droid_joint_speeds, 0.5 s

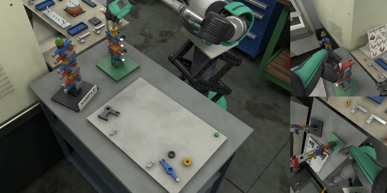R joints 1 76 30 119 122 -81 105, 404 -236 247, -2 99 -17, 40 -15 -90, 96, tips 15 -12 123, 21 106 124, 4 106 125, -13 107 122, -28 104 102. L joints 131 26 -93 100 85 -66 97, 504 -85 321, 5 -48 -88, -100 -9 -1, 15, tips 15 -25 124, 15 -66 125, 7 -44 67, -10 -41 59, -21 -40 54. Torso joints 229. Base. Camera 918 925 1079, -31 -55 -77, -86 50 -1

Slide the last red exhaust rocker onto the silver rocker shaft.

[0.00, 0.00, 0.00, 0.00, 0.00, 0.00, 0.00, 0.00, 0.000, 0.000, 0.000, 0.000, 0.000, 0.000, 0.000, 0.000, 0.000, 0.000, 0.000, 0.000, 0.000, 0.000, 0.000, -0.06, 0.02, -0.13, 0.15, -0.17, 0.11, 0.17, 1.00, 0.000, 0.000, 0.000, 0.000, 0.000, 0.000, 0.000, 0.000, 0.000, 0.000, 0.000, 0.000, 0.000, 0.000, 0.000, 0.001, 0.000, 0.000, 0.000]
